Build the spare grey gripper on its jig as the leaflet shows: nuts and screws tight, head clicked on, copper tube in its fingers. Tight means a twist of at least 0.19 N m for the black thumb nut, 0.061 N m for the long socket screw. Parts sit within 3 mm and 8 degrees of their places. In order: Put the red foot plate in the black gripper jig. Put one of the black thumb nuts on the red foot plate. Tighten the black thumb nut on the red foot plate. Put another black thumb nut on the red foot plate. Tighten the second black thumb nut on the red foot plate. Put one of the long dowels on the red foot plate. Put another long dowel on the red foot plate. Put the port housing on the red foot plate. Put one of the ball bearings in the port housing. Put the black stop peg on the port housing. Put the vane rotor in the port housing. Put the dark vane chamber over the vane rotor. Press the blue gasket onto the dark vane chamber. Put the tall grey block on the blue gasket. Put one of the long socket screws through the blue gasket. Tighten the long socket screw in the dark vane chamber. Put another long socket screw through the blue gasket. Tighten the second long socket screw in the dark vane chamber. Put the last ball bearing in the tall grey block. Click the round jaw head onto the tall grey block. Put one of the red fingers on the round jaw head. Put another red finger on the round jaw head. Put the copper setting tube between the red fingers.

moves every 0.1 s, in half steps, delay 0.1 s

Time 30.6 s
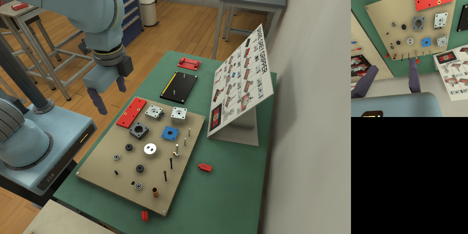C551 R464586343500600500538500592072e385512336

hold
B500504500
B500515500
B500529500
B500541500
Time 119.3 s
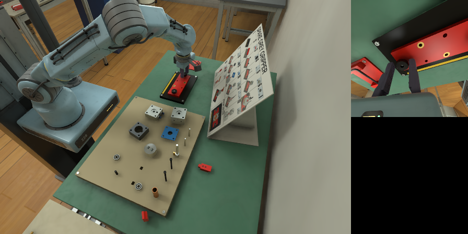C551 R506650440500600501451501413032e466558381

R508500500500438500500e507512494
R502500501500476500500e503506497
hold
hold
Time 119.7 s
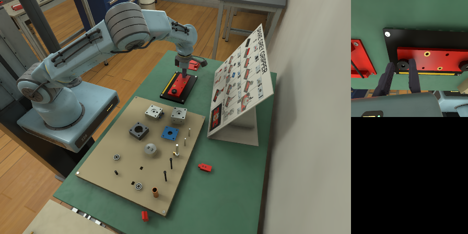C551 R508650440500600501487501401032e467561380

R500500500500500500468
hold
hold
hold
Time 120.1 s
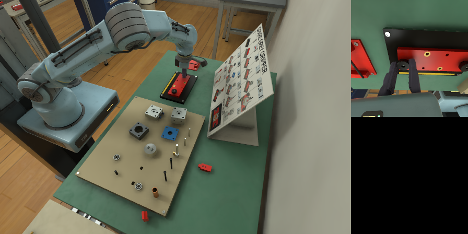C551 R508650440500600501487501401024e467561380

R498500501500516500500
R494500502500554500500
R493500504500584500500
R492500507500596500500
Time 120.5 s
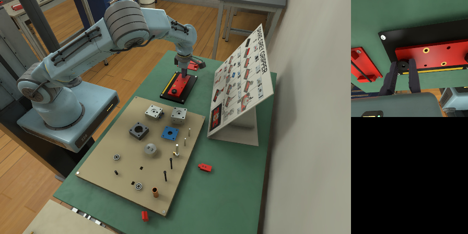C551 R507650440500600501461500408024e467560381

R492500507500598500500
R494500508500600500500
R497500509500598500500e491488519
R499500511500602500500e492490521
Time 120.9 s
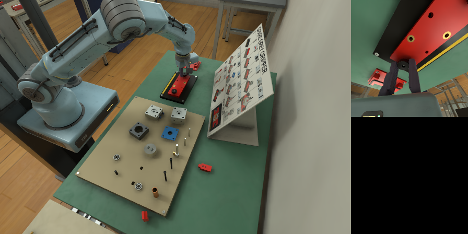C551 R505650442500600501409500460024e464556385

R501498510500602500500e491488526
R503498510500600500500e492488528
R505498509500602500500e490488528
R507498508500604500500e490492530
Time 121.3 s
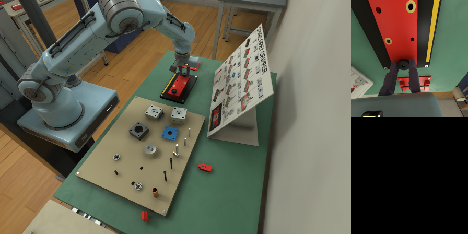C551 R505650444500600501406499535024e462554390

R509498508500602500500e490492530
R510498505500600500500e492494529
R512498505500602500500e492494529
R513498502500602500500e492494528
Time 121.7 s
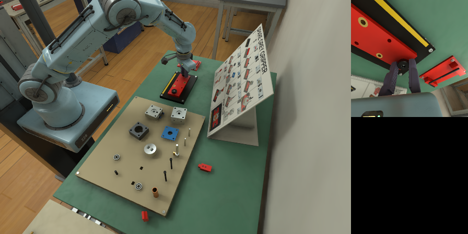C551 R506650446500600501458499591024e460552397

R513496500500602500500e492496528
R512496498500600500500e489496526
R511496497500600500500e491496526
R511496495500600500500
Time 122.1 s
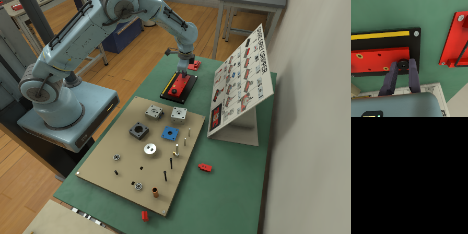C551 R509651446500600501533499594024e458551403

R510496493500602500500
R510496491500602500500
R507496489500602500500
R505494488500602500500
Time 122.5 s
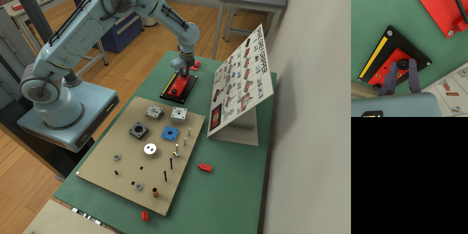C551 R510651444500600501590500543024e456550408

R503494489500600500500
R501494489500602500500
R499494490500600500500e485494521
R497494490500602500500
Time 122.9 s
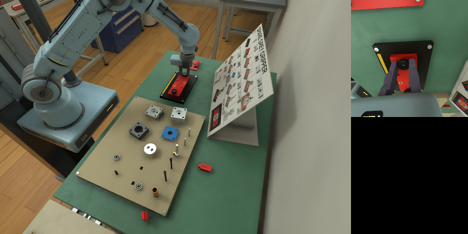C551 R510651442500600501595501468024e453549415

R498494492500590500500
R499494496500552500500
R501494498502516499514
R502494499502502499508
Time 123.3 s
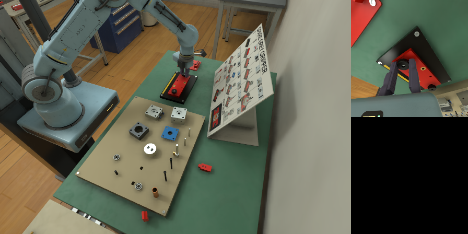C551 R510651441499600500566501425024e450548419

R502494499
hold
hold
R501502498
R503502497500490500500
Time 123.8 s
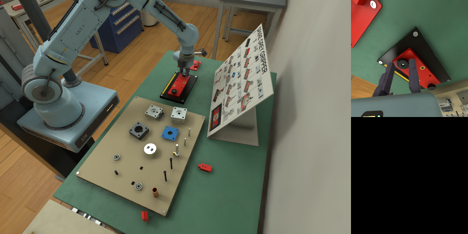C551 R510650441500600501565501424032e450548419

R507500502500452500500
R507500508498416501500
R505500509498400499500
R503500511500400500500
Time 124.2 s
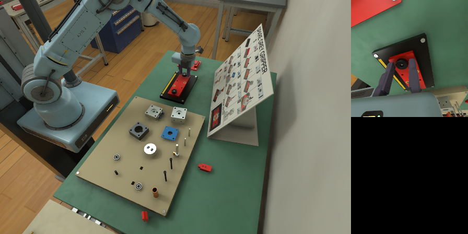C551 R511650442499600500591501459032e452549416

R502500512500398500500
R500502513500398500500e518508470
R496502514498398501500e517506472
R495500512498400501500e514506477
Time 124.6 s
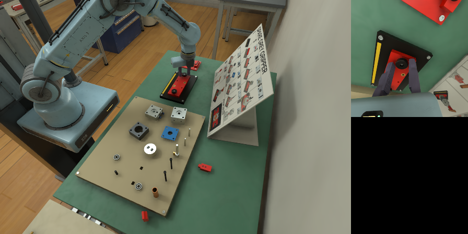C551 R511650444500600501594500535032e455550410

R491500511500400500500
R490500507500400500500
R489500505500398500500
R487502506500400500500
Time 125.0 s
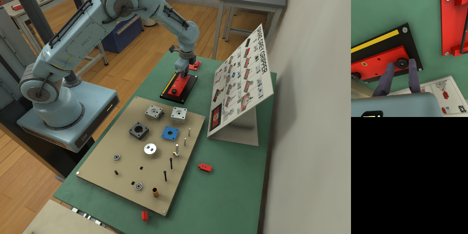C551 R510650446500600501542500591032e458551405

R488502502500400500500
R487500500498398501500
R486500496498398501500
R488502495500400500500e511506466
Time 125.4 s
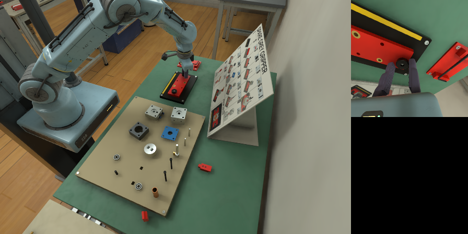C551 R507650447500600500467500594032e460552400

R489502493500398500500e512508463
R491500490500400500500
R493500490500398500500
R496502487500398500500
